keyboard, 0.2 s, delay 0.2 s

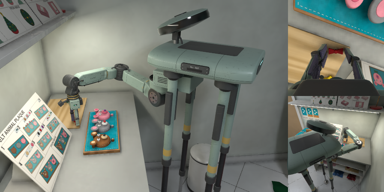R -395 719 1182, 0 100 0, 45 0 -89, 54. Base. Camera 752, 0 43 90, 100 -1 0

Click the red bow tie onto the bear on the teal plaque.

> x21
